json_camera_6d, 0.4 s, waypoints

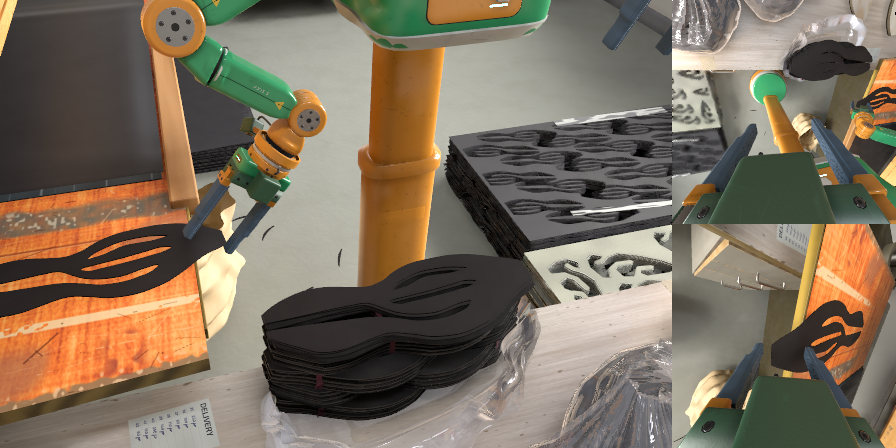R -180 19 934, -61 74 29, -70 -33 -63, 60. L 353 -212 742, -30 66 68, -89 5 -45, 80. Camera 725, 0 -78 -63
{"right": {"position": [-0.180, 0.019, 0.934], "rotation": [0.370, 0.584, -0.723, -0.703, -0.333, -0.629], "gripper": 0.060}, "left": {"position": [0.353, -0.212, 0.742], "rotation": [0.335, 0.746, -0.575, -0.892, 0.054, -0.448], "gripper": 0.080}}

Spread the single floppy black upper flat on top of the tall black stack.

{"right": {"position": [-0.181, 0.019, 0.935], "rotation": [0.370, 0.585, -0.721, -0.703, -0.331, -0.629], "gripper": 0.000}, "left": {"position": [0.353, -0.212, 0.742], "rotation": [0.334, 0.747, -0.575, -0.892, 0.054, -0.448], "gripper": 0.080}}
